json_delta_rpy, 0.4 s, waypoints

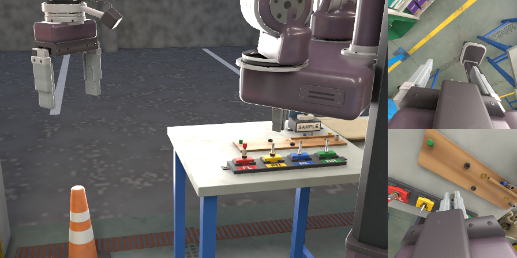R 252 -364 86, 1 -1 -100, -10 -99 1, 12. L 323 432 357, 0 0 -100, 0 -100 0, 94. Base. Camera -262 970 562, 50 -80 -33, -85 -53 1

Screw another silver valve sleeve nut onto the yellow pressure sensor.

{"right": {"position": {"x": -12.1, "y": 40.2, "z": 15.0}, "rotation": {"roll": 0.1, "pitch": 0.5, "yaw": 50.0}, "grip": 0.00}, "left": {"position": {"x": 0.3, "y": -0.1, "z": 0.1}, "rotation": {"roll": 0.0, "pitch": -0.1, "yaw": 0.0}}, "base": {"forward": -0.1, "left": 0.1, "turn_left": 0.0}}
